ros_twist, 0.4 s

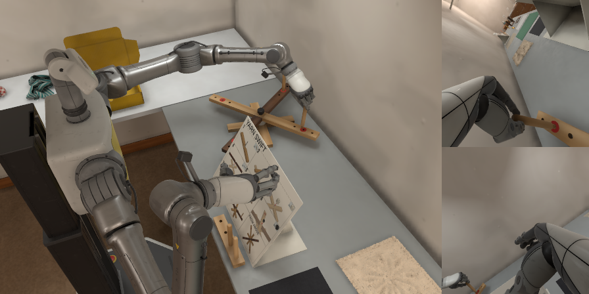R 422 -370 456, 53 73 -43, 81 -59 0, 104, tips 9 -10 133, 25 112 135, 7 113 135, -11 113 131. L 853 81 193, 38 -5 -92, -4 100 -7, 4, tips 16 -36 134, 17 -63 135, 7 -49 68, -11 -46 60. Base. Camera 183 -953 1125, 21 70 -69, 94 -34 -6

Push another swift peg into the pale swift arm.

right_twist: {linear: {x: 0.000, y: 0.000, z: 0.000}, angular: {x: 0.00, y: 0.00, z: 0.00}}
right_gripper: {position: 0.104}
right_thumb: {thumb_x: 0.000, thumb_y: 0.000, thumb_z: 0.000}
right_index: {index_x: 0.000, index_y: 0.000, index_z: 0.000}
right_middle: {middle_x: 0.000, middle_y: 0.000, middle_z: 0.000}
right_ring: {ring_x: 0.000, ring_y: 0.000, ring_z: 0.000}
left_twist: {linear: {x: -0.004, y: -0.002, z: -0.001}, angular: {x: 0.00, y: 0.00, z: 0.00}}
left_gripper: {position: 0.000}
left_thumb: {thumb_x: 0.000, thumb_y: 0.000, thumb_z: 0.000}
left_index: {index_x: 0.000, index_y: 0.000, index_z: 0.000}
left_middle: {middle_x: 0.000, middle_y: 0.000, middle_z: 0.000}
left_ring: {ring_x: 0.000, ring_y: 0.000, ring_z: 0.000}
cmd_vel: {linear: {x: 0.000, y: 0.000}, angular: {z: 0.000}}
